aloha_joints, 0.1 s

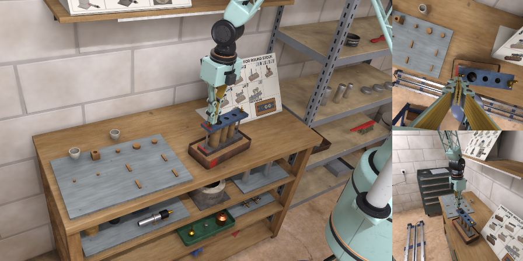R joints -32 35 122 0 23 23, 569 337 220, 0 0 -100, 17 -99 0, 0. Torso joints 235. Camera -273 1015 947, 65 -47 -59, -51 -85 11
[-0.559, 0.606, 2.129, -0.004, 0.403, 0.395, 0.00, 0.235]

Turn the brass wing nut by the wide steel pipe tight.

[-0.580, 0.606, 2.163, 0.002, 0.377, 0.411, 0.00, 0.235]
